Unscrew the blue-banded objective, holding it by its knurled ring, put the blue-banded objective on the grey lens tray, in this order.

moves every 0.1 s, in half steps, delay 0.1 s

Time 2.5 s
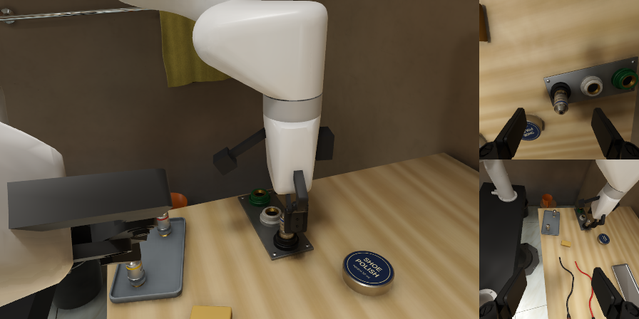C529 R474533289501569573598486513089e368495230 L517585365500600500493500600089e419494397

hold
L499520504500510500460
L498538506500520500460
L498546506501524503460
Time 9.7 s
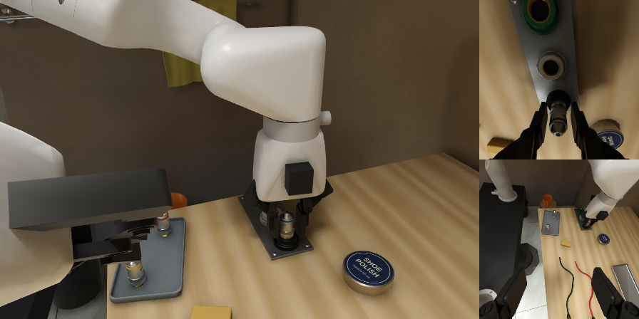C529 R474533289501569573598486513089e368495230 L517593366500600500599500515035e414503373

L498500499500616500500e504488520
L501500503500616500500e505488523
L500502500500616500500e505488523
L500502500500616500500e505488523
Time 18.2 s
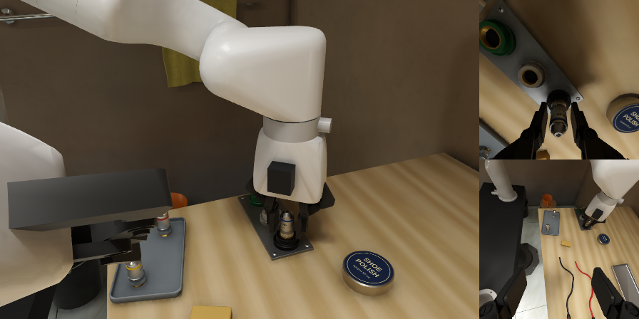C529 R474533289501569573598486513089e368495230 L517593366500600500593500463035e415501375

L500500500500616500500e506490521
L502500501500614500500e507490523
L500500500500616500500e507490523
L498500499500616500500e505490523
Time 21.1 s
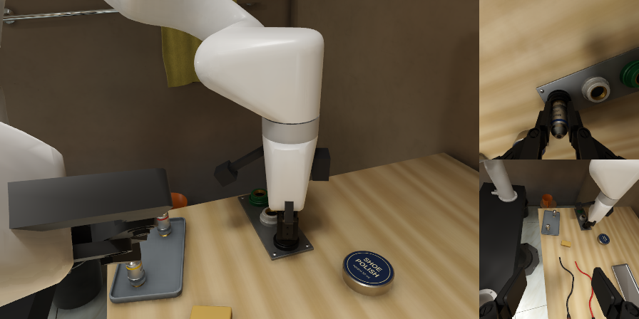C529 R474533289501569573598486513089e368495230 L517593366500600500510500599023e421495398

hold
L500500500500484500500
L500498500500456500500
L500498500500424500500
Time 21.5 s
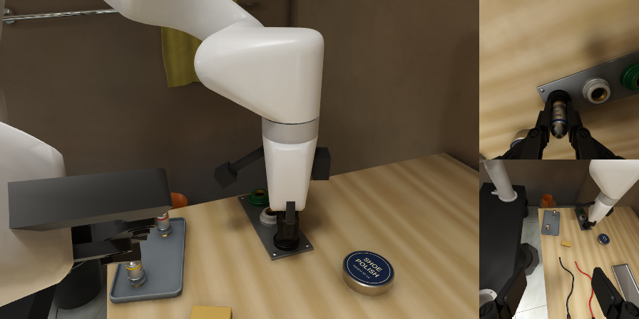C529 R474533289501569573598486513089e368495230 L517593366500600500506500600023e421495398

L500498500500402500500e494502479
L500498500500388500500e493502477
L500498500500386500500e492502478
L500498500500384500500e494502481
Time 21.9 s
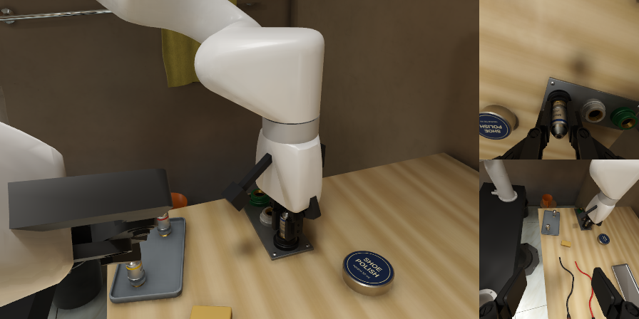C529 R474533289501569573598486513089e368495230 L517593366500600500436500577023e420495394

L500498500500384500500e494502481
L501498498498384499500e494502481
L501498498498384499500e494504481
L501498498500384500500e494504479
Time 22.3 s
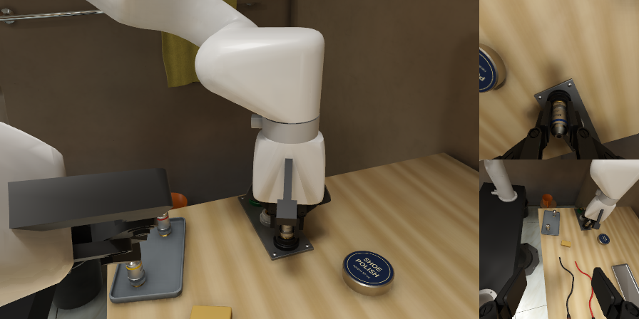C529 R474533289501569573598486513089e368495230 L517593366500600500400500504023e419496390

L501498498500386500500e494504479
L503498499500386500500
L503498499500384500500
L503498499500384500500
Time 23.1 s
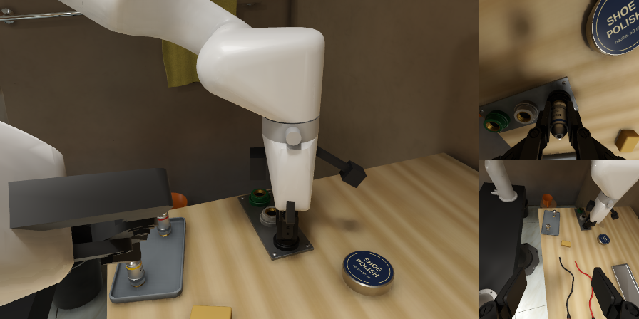C529 R474533289501569573598486513089e368495230 L516593366500600500495500400023e416498382

L502498501500384500500
L502498501500384500500
L502498501500384500500
L502498501500384500500e493514472
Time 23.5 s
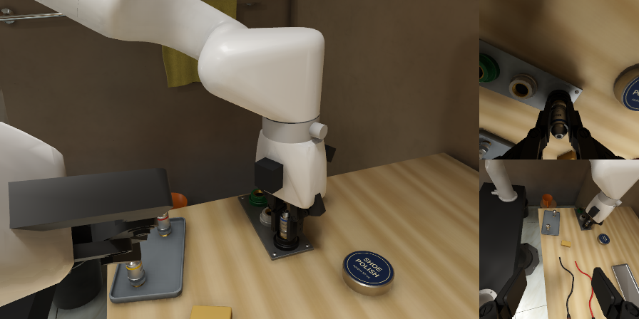C529 R474533289501569573598486513089e368495230 L516593366500600499578500437023e415500377

L502498501502386501500
L502496501502386501500
L502496501500386500500
L502496501500382500500
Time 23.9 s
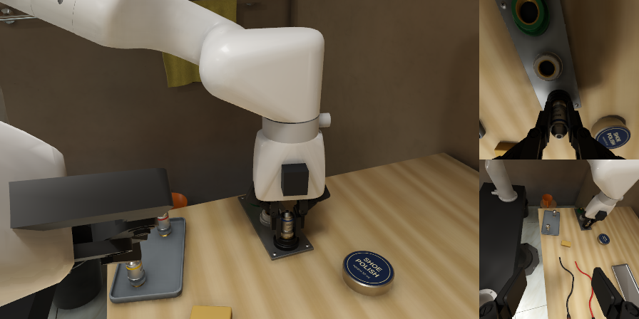C529 R474533289501569573598486513089e368495230 L517593366500600500599500515023e414503372

L502494501500384500500e494518475
L502494501500384500500e494520475
L500494500500386500500e495520477
L500494500500392500500
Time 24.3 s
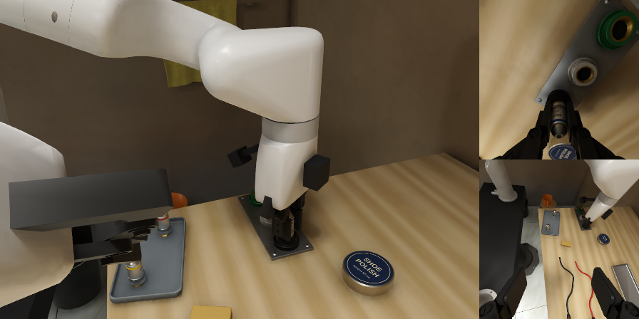C529 R474533289501569573598486513089e368495230 L517593366500600500555500584023e412507367

L500494500500408500500
L500494500500438500500
L500494500499470502500
hold
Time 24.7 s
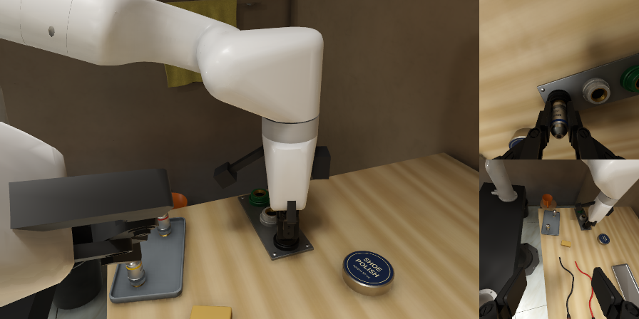C529 R474533289501569573598486513089e368495230 L517593366500600500501500600023e412510364

hold
L500494500500500500512
hold
hold
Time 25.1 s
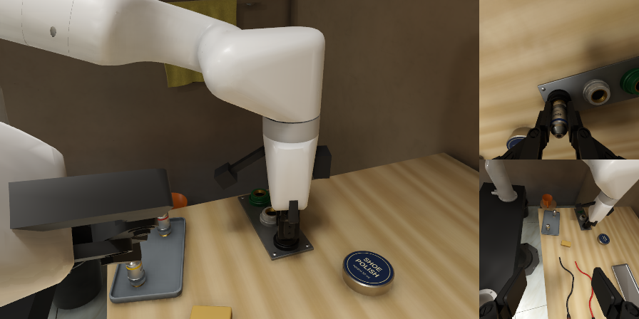C529 R474533289501569573598486513089e368495230 L517593366500600500500500600023e412510364

hold
L497506501500506500500
L500502500500530500500
L498502499500560500500
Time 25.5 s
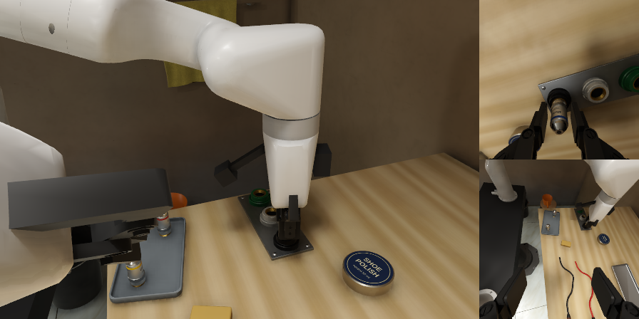C529 R474533289501569573598486513089e368495230 L517592366501600500503500600035e412509364

L500502500500590500500
L499502502500606500500e503486516
L500502500500612500500e503486516
L499500497500616500500e504484518
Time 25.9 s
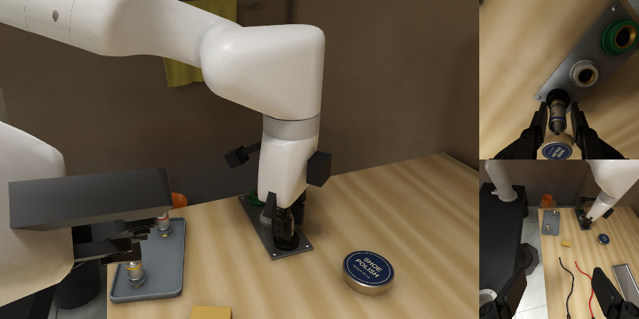C529 R474533289501569573598486513089e368495230 L517592366500600500563500577035e413507367

L500498500500616500500
L499500502500616500500
L498502499500616500500
L500500500501616498500
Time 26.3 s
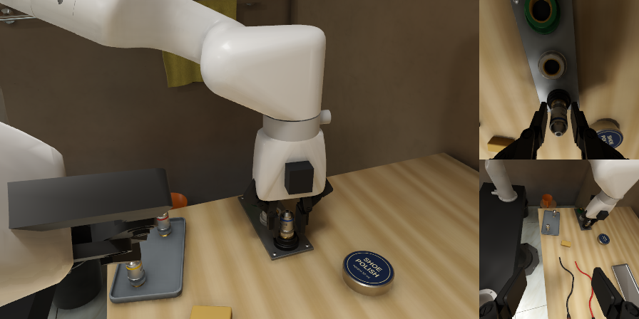C529 R474533289501569573598486513089e368495230 L517592366499600500600501504035e414503372

L500500500501616498500e504488520
L500500500500616500500e504490518
L500502500500614500500e506490521
L502500501500614500500e505488523
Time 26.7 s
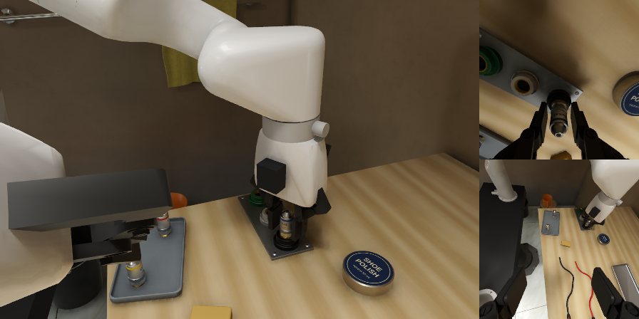C529 R474533289501569573598486513089e368495230 L517593366500600500577500436035e415501376

L500500500500616500500e505490523
L498502499500616500500e505490523
L499500502500616500500e505490523
L500500500500616500500e505492523
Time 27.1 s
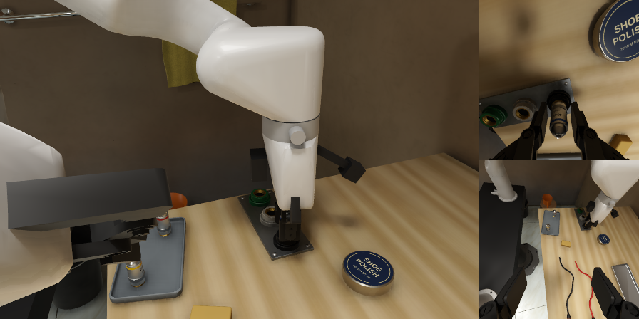C529 R474533289501569573598486513089e368495230 L517593366500600500495500400035e416498381

L501500498498616499500e506494521
L500500500500616500500
L501500503500616500500
L500498500500616500500
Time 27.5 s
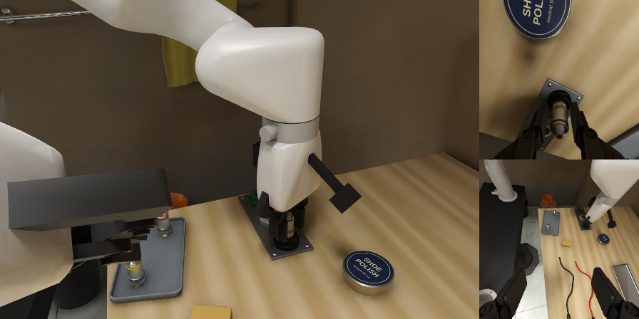C529 R474533289501569573598486513089e368495230 L517593366500600500423500437035e417497385

L500500500500616500500
L500502500500616500500
L500500500500614500500
L499502502500614500500e506498515
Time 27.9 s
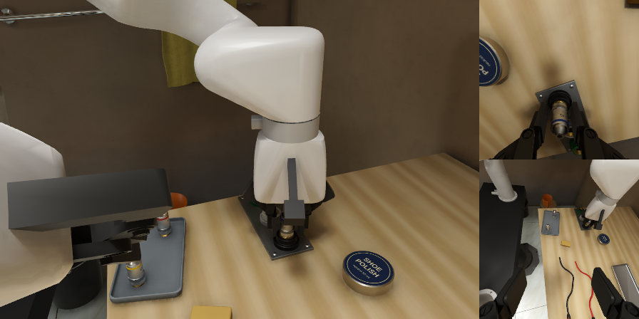C529 R474533289501569573598486513089e368495230 L517593366500600500400500506035e419496390

L501500498500616500500e504500512
L500502500499616502500e506500515
L500500500500614500500
L500500500500612500500
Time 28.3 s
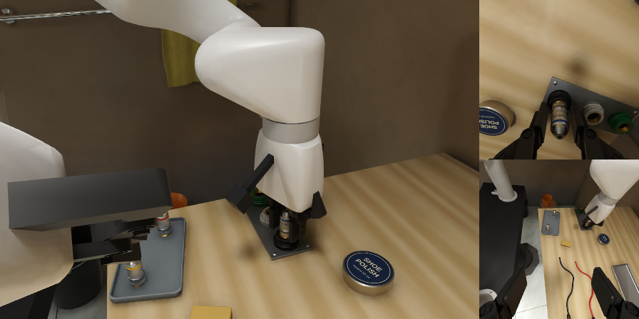C529 R474533289501569573598486513089e368495230 L517593366500600500445500584035e420496393

L499500497500600500500
L501500503500580500500
L501500503500546500500
hold
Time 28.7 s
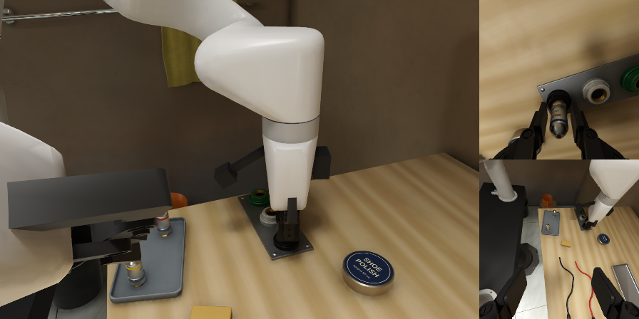C529 R474533289501569573598486513089e368495230 L517593366500600500503500600035e421495397

hold
L499500502500500500500
hold
L500500500
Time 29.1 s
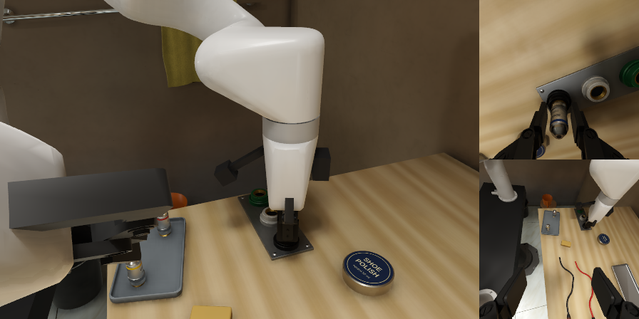C529 R474533289501569573598486513089e368495230 L517593366500600500511500599035e421495398

L500500500500500500465
hold
L500500500
hold
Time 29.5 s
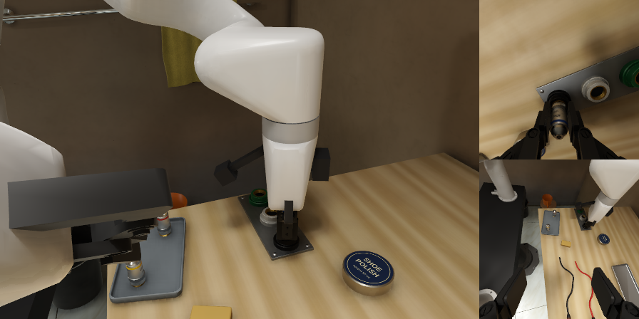C529 R474533289501569573598486513089e368495230 L517593366500600500511500599023e421495398

hold
hold
L500500500500482500500
L500498500500454500500
L500498500500424500500
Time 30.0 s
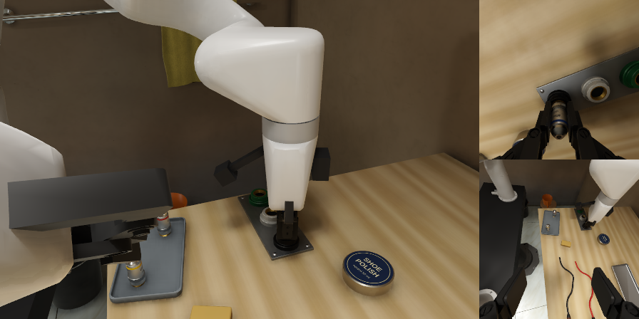C529 R474533289501569573598486513089e368495230 L517593366500600500506500600023e421495397

L500498500500402500500
L500498500500388500500e493502477
L500498500500384500500e492502474
L500498500500384500500
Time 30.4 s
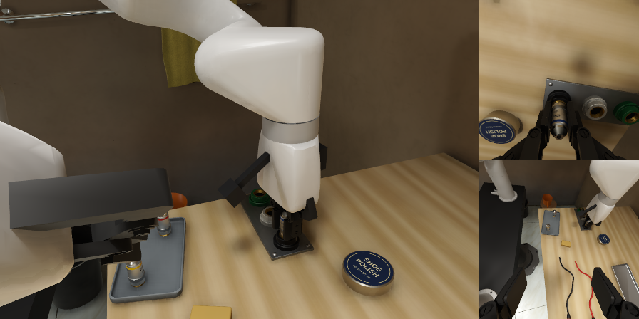C529 R474533289501569573598486513089e368495230 L517593366500600500444500583023e420495394

L500498500500386500500
L500498500500386500500
L502498501500384500500
L502498501500384500500
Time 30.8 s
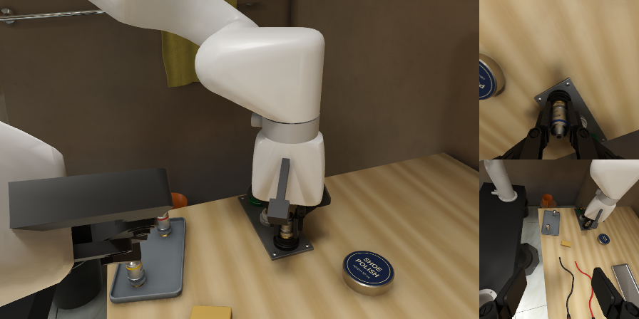C529 R474533289501569573598486513089e368495230 L517593366500600500401500515023e419496390

L502498501500384500500e491504476
L502498501500384500500e492506474
L502498501500384500500e493506477
L502498501500384500500e494506479
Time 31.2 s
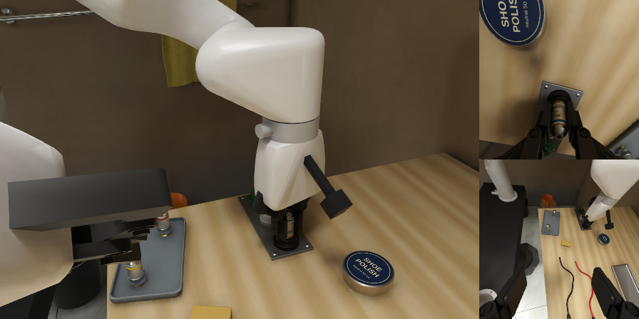C529 R474533289501569573598486513089e368495230 L517593366500600500416500445023e418497386

L502498501500384500500e494506479
L502498501500384500500e494508479
L502498501500384500500e492508478
L502498501500384500500e493508477
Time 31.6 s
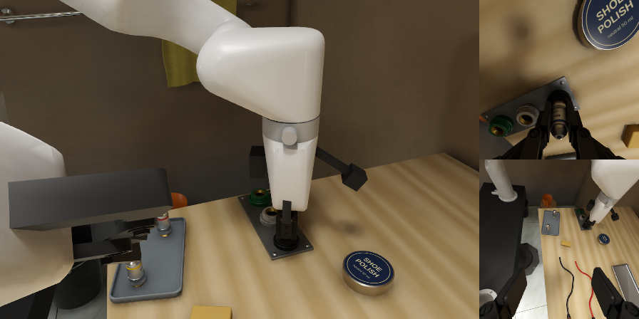C529 R474533289501569573598486513089e368495230 L516593366500600500495500400023e416498382

L502498501500384500500
L502498501500384500500
L502498501500384500500
L502498501500386500500
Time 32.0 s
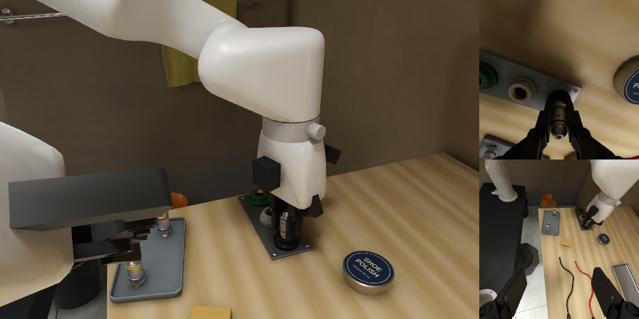C529 R474533289501569573598486513089e368495230 L516593366500600500563500423023e415500377

L502496501502384501500e493516472
L502496501502384501500e493518470
L502496501502384501500e494516475
L502494501500384500500e495516477
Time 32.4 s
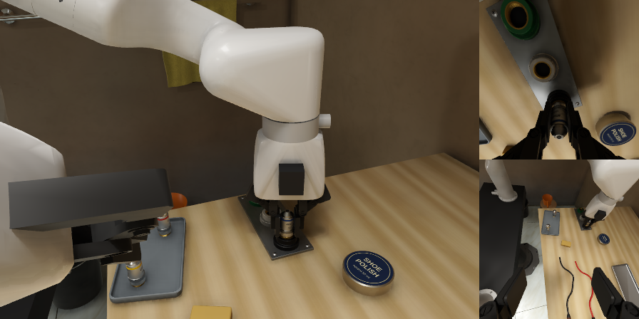C529 R474533289501569573598486513089e368495230 L517593366500600500600500505023e414503372

L502494501500384500500
L502494501500384500500
L502494501500386500500
L502494501500394500500
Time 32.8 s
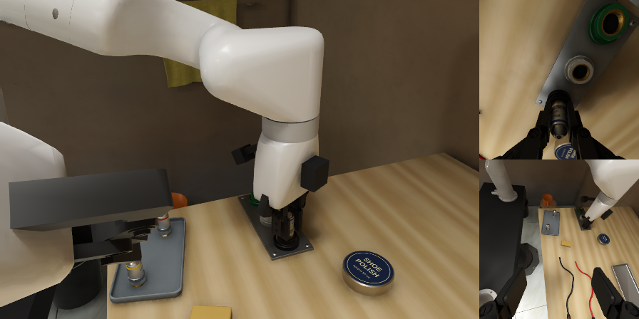C529 R474533289501569573598486513089e368495230 L517593366500600500571500571023e413506367

L502494501500408500500e498518482
L500498500500436500500
L494508498501470503500
hold
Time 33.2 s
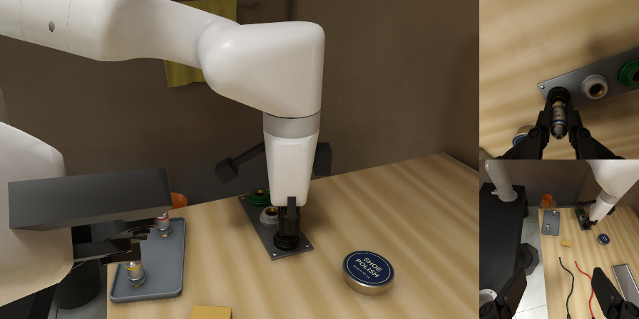C529 R474533289501569573598486513089e368495230 L517591366501600500507500600023e412509364

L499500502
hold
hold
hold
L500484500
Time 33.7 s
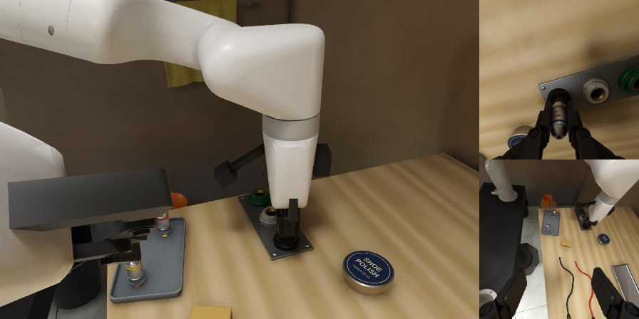C529 R474533289501569573598486513089e368495230 L517592366500600500500500600023e412510364

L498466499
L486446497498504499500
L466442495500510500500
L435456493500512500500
